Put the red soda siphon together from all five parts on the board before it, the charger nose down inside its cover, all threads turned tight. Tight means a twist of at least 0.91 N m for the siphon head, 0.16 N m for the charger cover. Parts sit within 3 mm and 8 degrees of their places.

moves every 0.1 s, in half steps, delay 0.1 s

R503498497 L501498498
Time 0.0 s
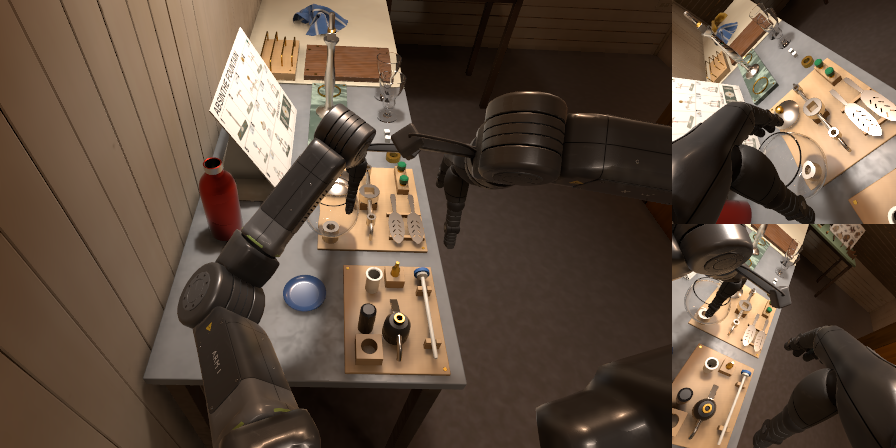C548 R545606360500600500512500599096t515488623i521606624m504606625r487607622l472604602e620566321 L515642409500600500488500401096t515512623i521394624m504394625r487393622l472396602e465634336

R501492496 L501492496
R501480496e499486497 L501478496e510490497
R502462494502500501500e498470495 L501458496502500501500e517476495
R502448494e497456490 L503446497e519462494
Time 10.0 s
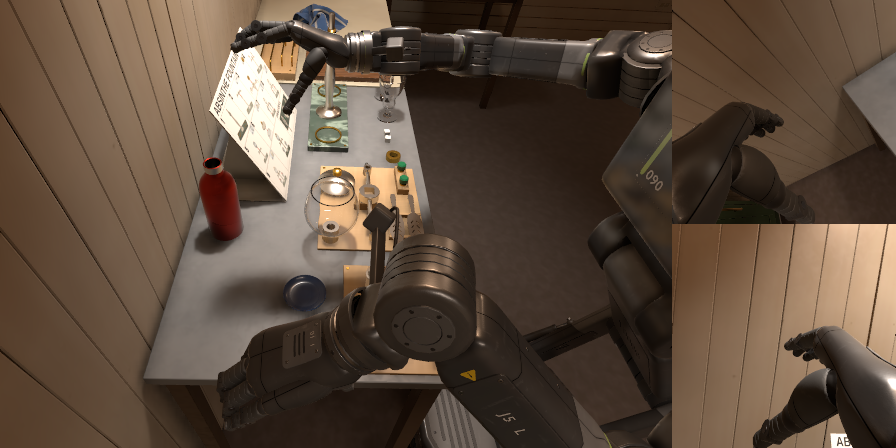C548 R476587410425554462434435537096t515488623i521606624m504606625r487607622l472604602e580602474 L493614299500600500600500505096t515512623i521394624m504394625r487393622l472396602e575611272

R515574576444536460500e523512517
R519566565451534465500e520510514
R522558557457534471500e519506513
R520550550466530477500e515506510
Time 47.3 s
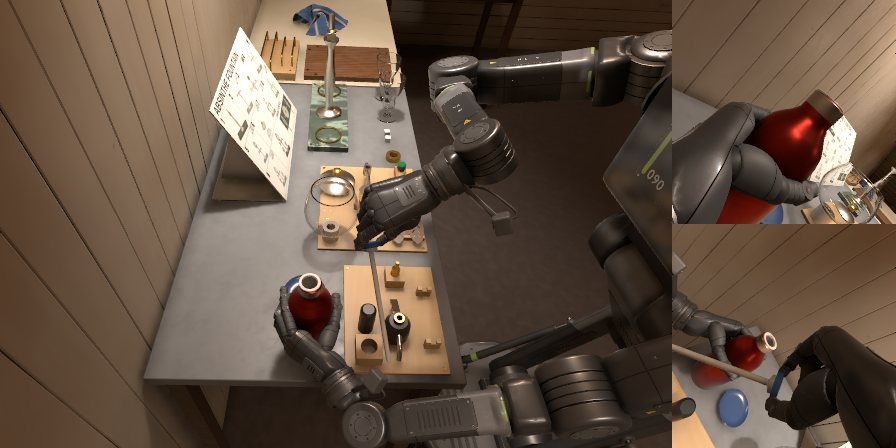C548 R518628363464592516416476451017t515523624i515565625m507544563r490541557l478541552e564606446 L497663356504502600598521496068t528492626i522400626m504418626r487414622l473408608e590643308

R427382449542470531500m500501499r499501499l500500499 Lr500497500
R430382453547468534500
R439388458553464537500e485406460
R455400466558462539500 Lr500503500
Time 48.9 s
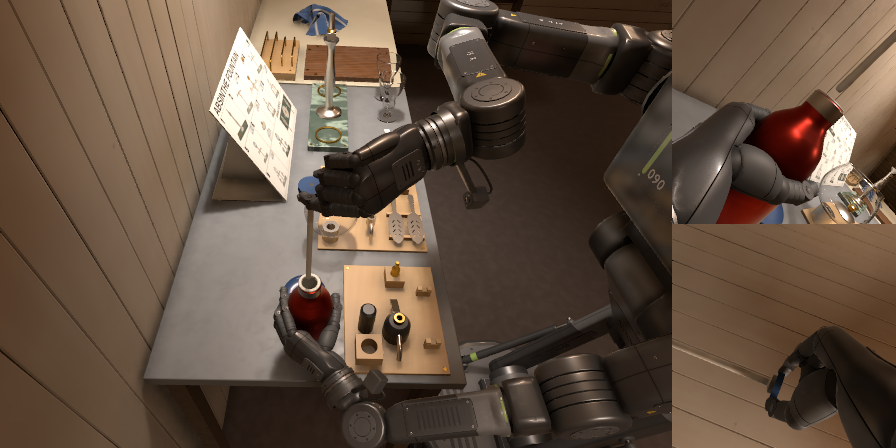C548 R498589350415538536461500408018t515523625i515565625m507545562r490542556l478542551e556573432 L497663356504502600598521496068t528492626i522400626m504418626r487413622l473408608e590643308

Lr500505500
hold
Lr500497500
R501500498
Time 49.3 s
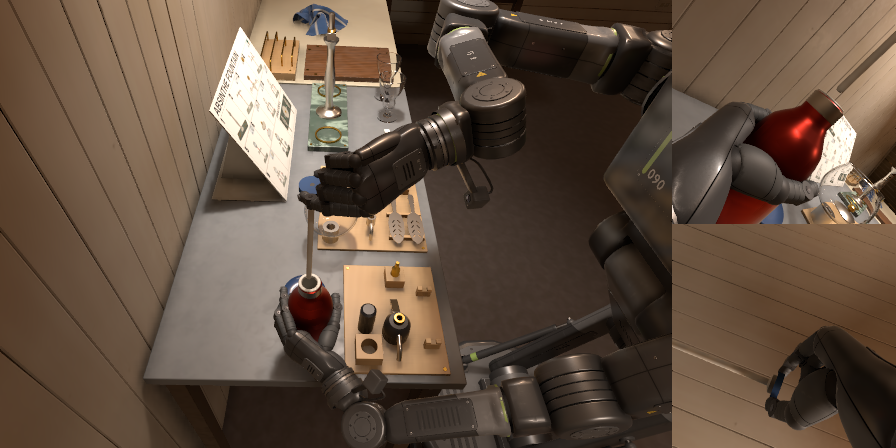C548 R498589350415538536461500408018t515523625i515565625m507545562r490542556l478542551e556573432 L497663356504502600598521496068t528492626i522400626m504418626r487416622l473408608e590643308

R500508496501498496500
R498522495502498494500 Lr500503500
R497544497 Lr500506500
R498564499
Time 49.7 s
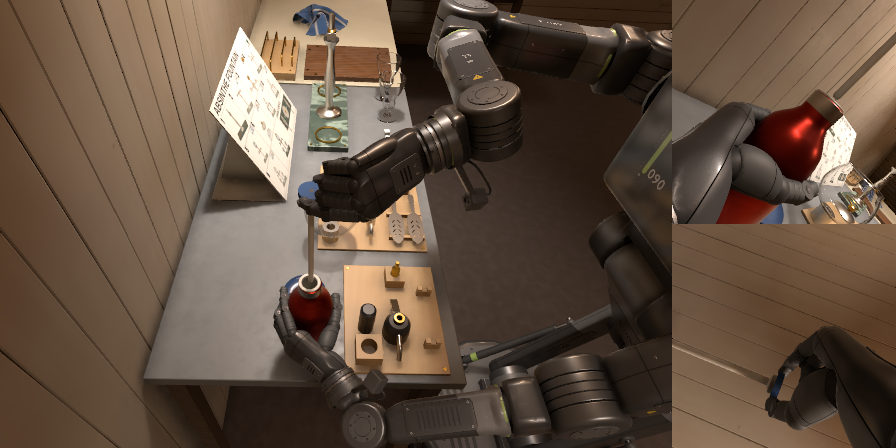C548 R497592350415540535462501408018t515523625i515565625m507545562r490542556l478542551e556574432 L497663356504502600598521496068t528492626i522400626m504418626r487415622l473408608e590643308

R500590500e499546502 Lr500497500
R501604498e500552500
R501616498e503564499
R501616498e504566495 Lr500502500
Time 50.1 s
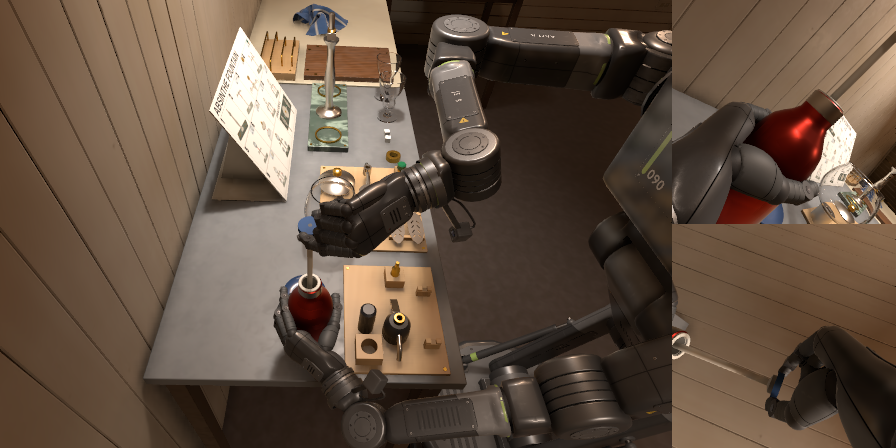C548 R497610350415540536462502408018t515523625i515565625m507545562r490542556l478542551e556582433 L497663356504502600598521496068t528492626i522400626m504418626r487414622l473408608e590643308

R501610498 Lr500506500
R501600498 Lr500504500
R501578498 Lt491461493i499527502m500518496r500506499
R502556501
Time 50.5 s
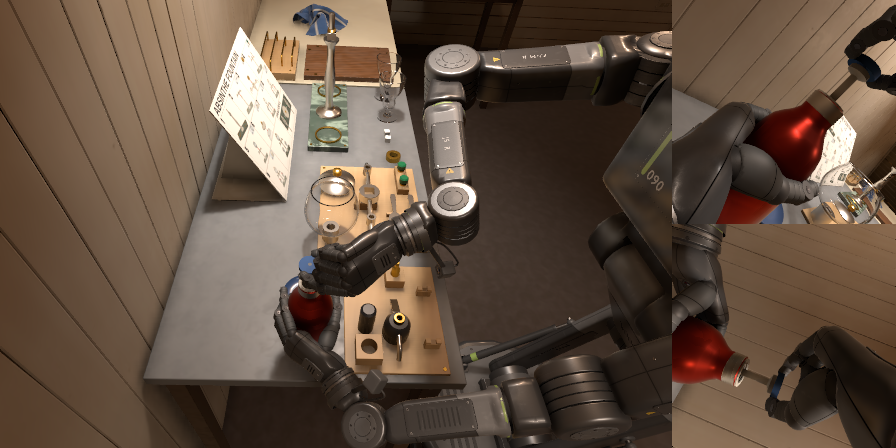C548 R497631350415540535462501408018t515523625i515565625m507545562r490542556l478542551e557595432 L497663356504502600598521496067t528492626i522400626m504418626r487416622l473408608e590644308

R500528500 Lt491461492i499527501m500519495r500506499
Lt491461491i499526500m501521495r501506500
Lt492461490i499526499m501522494
Lt492460490i499526499m500524494
